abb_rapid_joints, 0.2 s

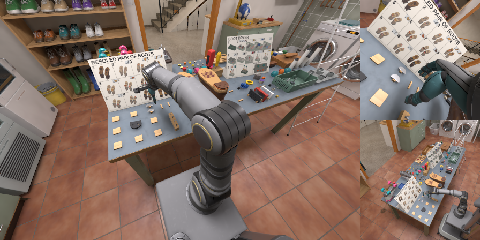R joints 1 4 12 98 -14 42 22, 527 73 146, 1 0 -100, 100 -6 1, 64, tips 12 1 104, 17 78 105, 3 77 105. Torso joints 385. Base. Head -22 50. Camera 11 130 553, 60 -24 -77, -37 -93 0
MoveAbsJ [0.8,4.5,11.8,97.6,-14.3,42.2,21.6], vmax, fine, tool0;
g_MoveTo 63.9;
Set_thumb [12.3,1.0,104.5];
Set_index [17.3,77.5,105.1];
Set_middle [3.1,77.4,105.1];
Set_torso [384.8];
Set_base [0.0,0.0,0.0];
Set_head [-21.9,50.0];

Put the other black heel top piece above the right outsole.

MoveAbsJ [-6.4,8.0,13.8,100.6,-26.3,39.2,40.2], vmax, fine, tool0;
Set_thumb [12.4,0.4,104.5];
Set_index [17.2,77.4,105.1];
Set_middle [3.2,77.3,105.1];
Set_head [-21.9,49.9];
